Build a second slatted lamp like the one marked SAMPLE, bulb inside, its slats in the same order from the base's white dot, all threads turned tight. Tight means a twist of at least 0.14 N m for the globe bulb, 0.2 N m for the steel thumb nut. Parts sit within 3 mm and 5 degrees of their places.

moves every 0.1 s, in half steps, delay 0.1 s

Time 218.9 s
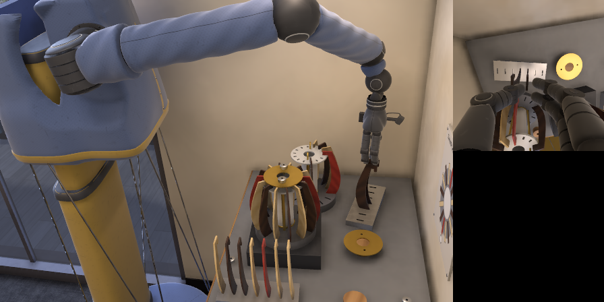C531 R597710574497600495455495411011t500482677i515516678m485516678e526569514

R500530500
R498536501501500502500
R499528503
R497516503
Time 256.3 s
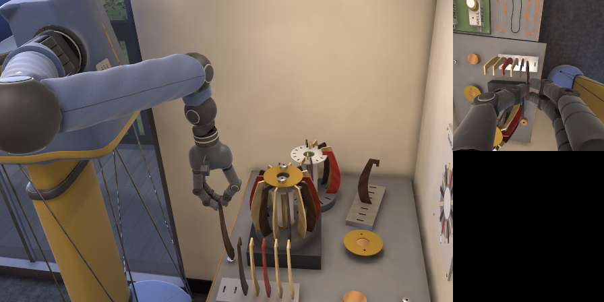C531 R474678495506600500402506519000t500488676i515509677m485508678e408567411

R502374512499504503500t500527485m500476487e483446506
R510384522499506503500e498442513
R525396546499510503500e532432531
R541410575499514504500e566424549
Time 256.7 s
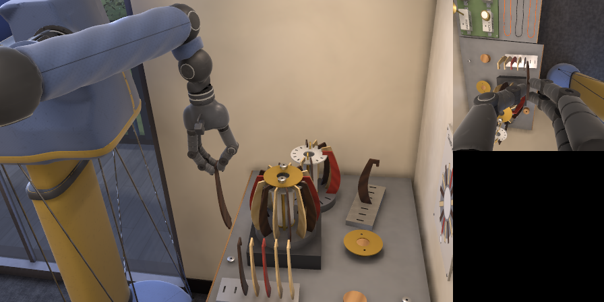C531 R475651497506600500403506522000t500488676i515509677m485508678e405555413

R556440599502520506500e592432563
R563468613502524506500e606448571
R565488617501526504500e611464575
R565494617503526503500e606474577
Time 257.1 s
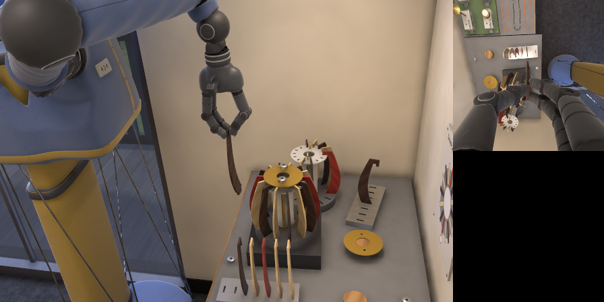C531 R486638515503600500406503535000t500488676i515509677m485508678e425539427

R562496616505524502500e599484577
R560498615504524501500e586468586
R560498615504524501500e575460592
R562496616504524501500e575474592
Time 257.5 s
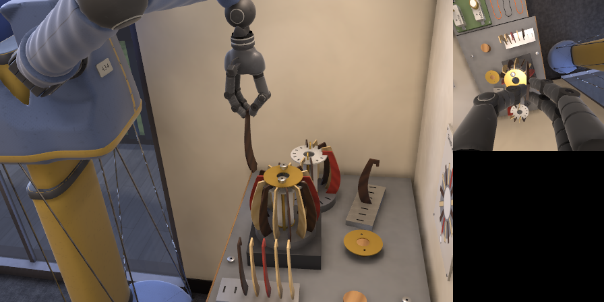C531 R500638540500600501415500552000t500488676i515509677m485508678e447531447

R565496617504526501500e566470597
R565498613504526501500e560472598
R563502611504524501500e562492593
R563512611504524501500e569518586
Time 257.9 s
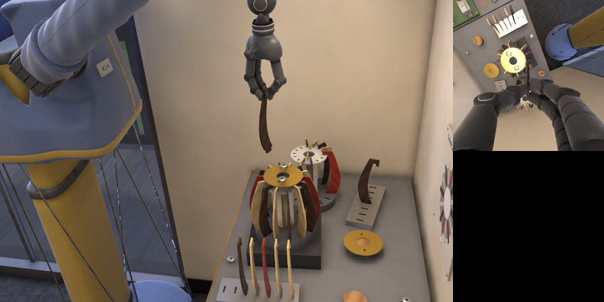C531 R514637564498600502426497567000t500488676i515509677m485508678e463523471

R557538603504522501500e570538579
R550570586504518499500e568558565
R537600561504514499500e562574544
R521618535e553582524
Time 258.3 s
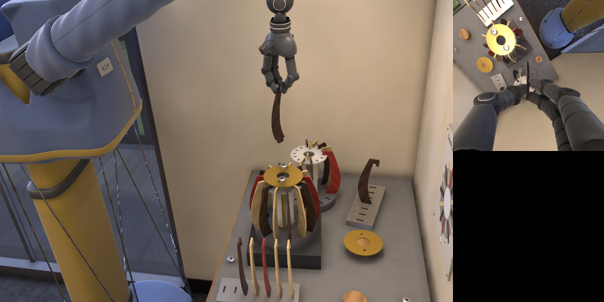C531 R527646586497600505437495578000t500488676i515509677m485508678e478529489

R510622516e542580511
R505616509e536580504
R506602506e532584499
R507586508e528578501
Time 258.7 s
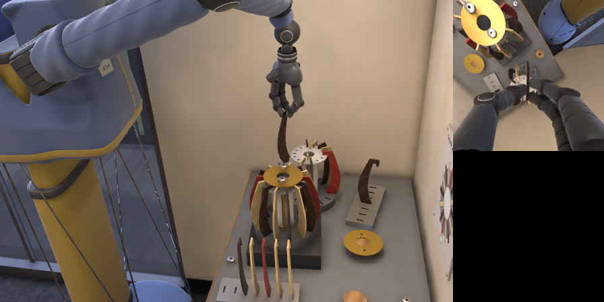C531 R530671591497600506440494580000t500488676i515509677m485508678e488544495

R507576508
R508572510
R508570510
R510568509
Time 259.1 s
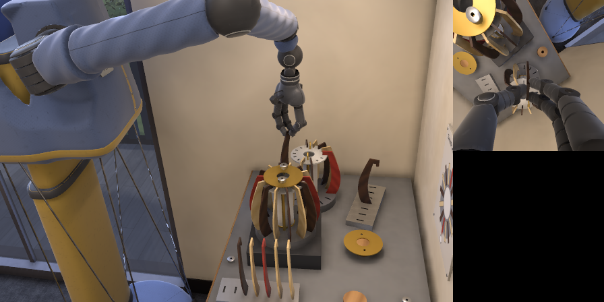C531 R532689592497600506440494580000t500488676i515509677m485508678e493558497

R510562509e515546514
R505552509e512534517
R503542508
R501536504
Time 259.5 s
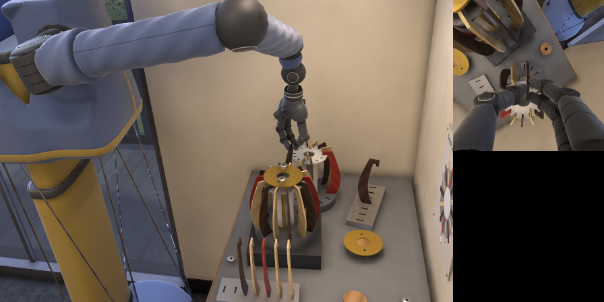C531 R534703594497600506440494580000t500488676i515509677m485508678e496567500

R499524503
R496512501
hold
Rt500527486m500475487
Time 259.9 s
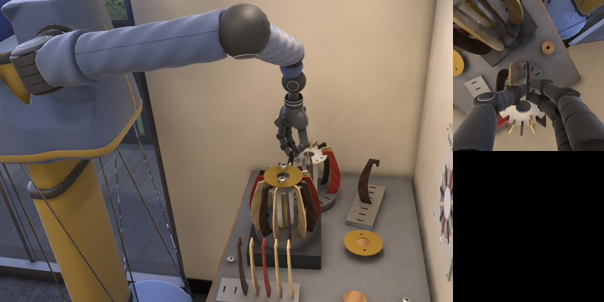C531 R535709594498600506440494580000t500488676i515509677m485508678e497572501

hold
R501498502
R504502499
R504506499
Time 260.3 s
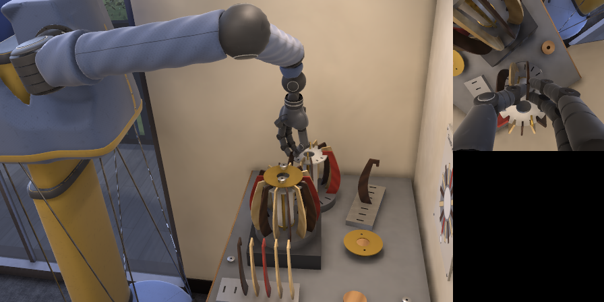C531 R535709594498600506440494580000t500488676i515509677m485508678e497572501

R504508499
R500508500
R499508503
R499508503
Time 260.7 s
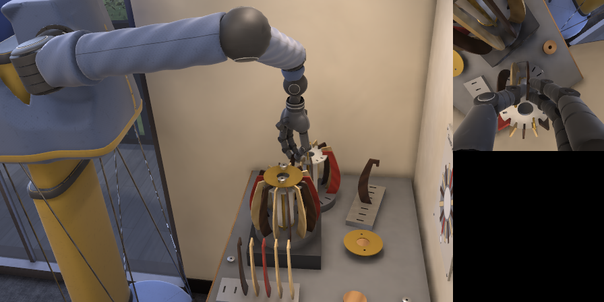C531 R536711593498600506440494580000t500488676i515509677m485508678e497573501

R499506503
R498502505
R498502505
R497502503
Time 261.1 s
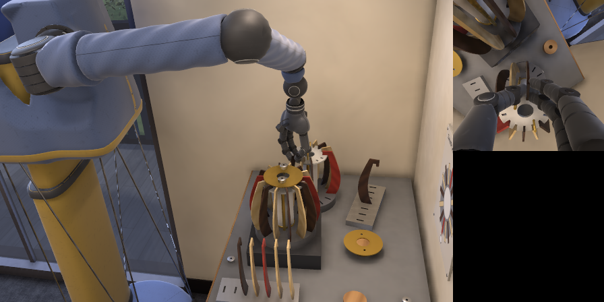C531 R536713594498600506440494580000t500488676i515509677m485508678e498574501

R497502503
hold
hold
hold
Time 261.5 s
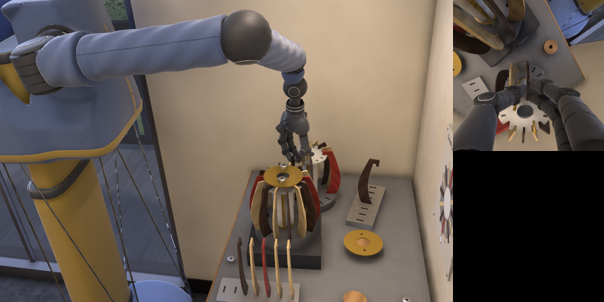C531 R536713594498600506440494580000t500488676i515509677m485508678e498575501

Rt500514494i500489495m500487494
Rt500501500i500499500m500499500
Rt500499500i500501500m500501500
Rt500498500i500502500m500503500
Rt500497499i500503499m500503499
Rt500497499i500503499m500503499
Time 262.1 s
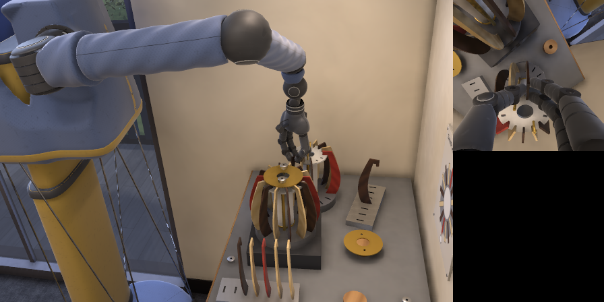C531 R536713594498600506440494580003t500485677i515511678m485510678e498575501

Rm500502500
Rt500498500
hold
R498494501
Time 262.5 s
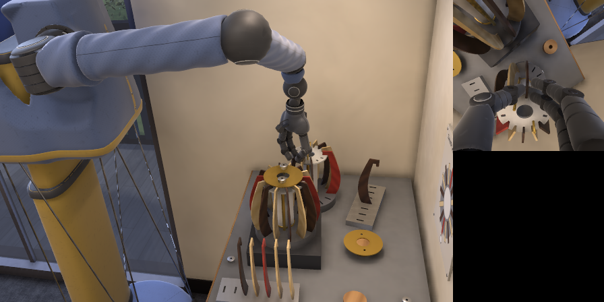C531 R536713594498600506440494580008t500483676i515514677m485513678e498575501

R498490501
R499482503
R499470503t500501501i500502501m500503500
R499454503
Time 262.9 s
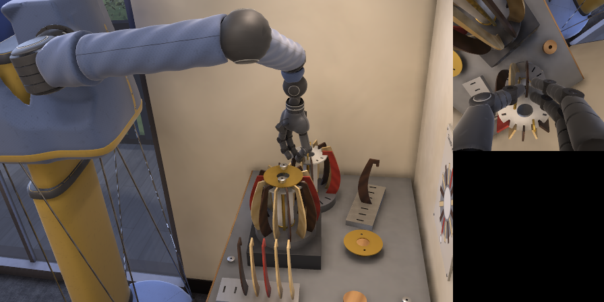C531 R536712594498600506440494580009t500482676i515514677m485513678e498574501

R498432501t500500501i500502501e490454497
R496406499
R488392483500496500500
R474398456498490501500i500501500
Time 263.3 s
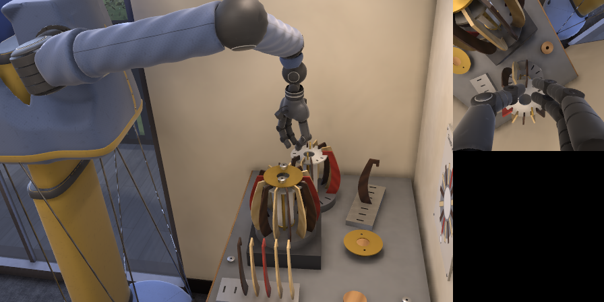C531 R536698593499600506440494580011t500482677i515516678m485516678e495564499

R459424425497484499500e457442432
R447454404497480499500e450454418
R443480393496478499500e447472410
R441494392496476499500e445486411
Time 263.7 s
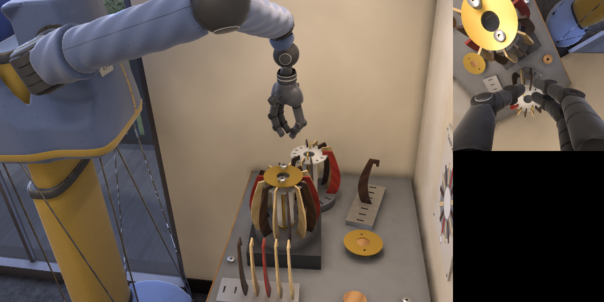C531 R528681578500600505432496573012t500482677i515516678m485516678e485551484

R440500390496476499500e440490409
R440500390496476499500e436492408
R440500390496476499500e431496408
R440498390496476499500e425498408
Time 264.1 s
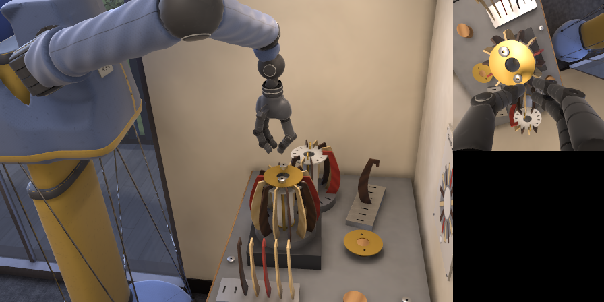C531 R515681554501600503420499560012t500482677i515517678m485516678e472548464

R438500390496478499500e419502410
R440500390497478499500e412506412
R440500390497476499500e403508411
R441498392497476497500e397512413
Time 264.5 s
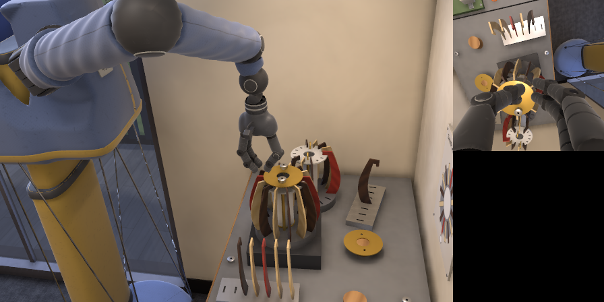C531 R503681530502600501411501545012t500482677i515517678m485516678e454547444

R441502392495478498500e393522415
R441510393497478497500e389532420
R447534404497480499500e404544432
R457566420497482499500e430558446
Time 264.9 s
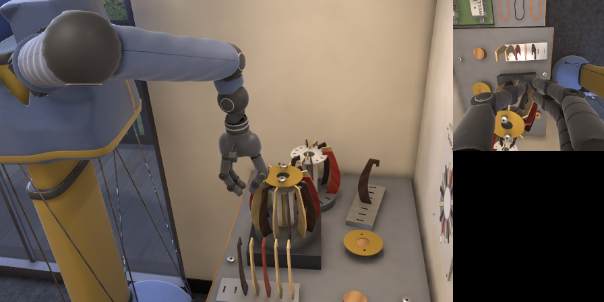C531 R490682505504600501404504528012t500482677i515517678m485516678e430551425

R471590449497488499500e467560467
R486600479
R497588499
R500562506e513562493
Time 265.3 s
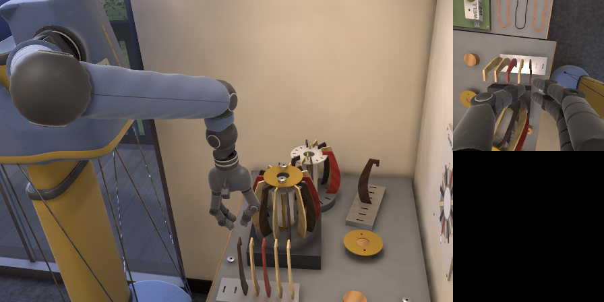C531 R484700493505600501402505519012t500482677i515517678m485516678e422563418

R498534505e499554490
Re490530491
R496500501
hold
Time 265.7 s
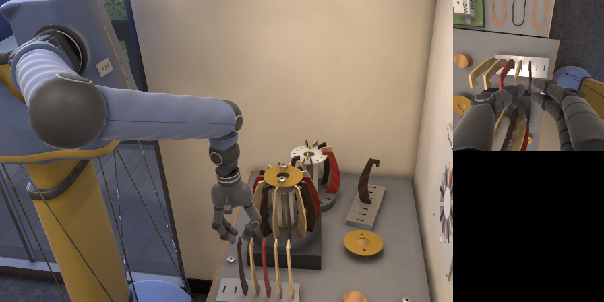C531 R484710493505600500402505520012t500482677i515517678m485516678e424572417

hold
hold
hold
R501498502
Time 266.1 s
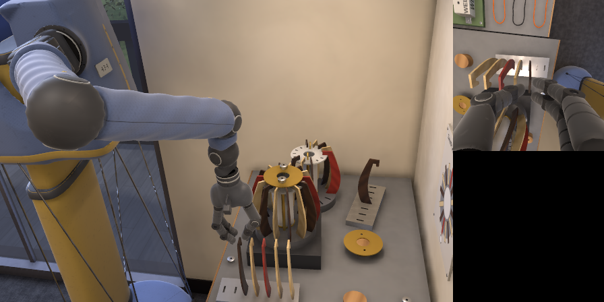C531 R484710493505600500402505520012t500482677i515517678m485516678e424572417

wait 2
R499496503
hold
R499500503
R493512505e490528491
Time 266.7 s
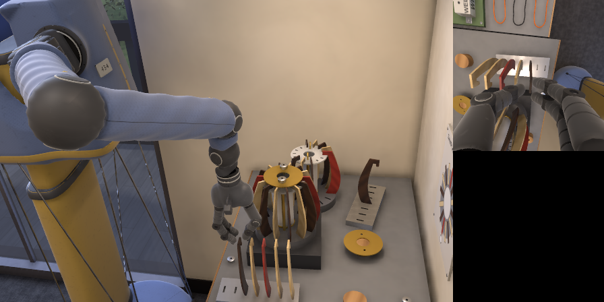C531 R484710493505600500402505520012t500482677i515517678m485516678e424572417

R489524504e484550484
R491528503e487550488
R496524501e490538491
R497514503
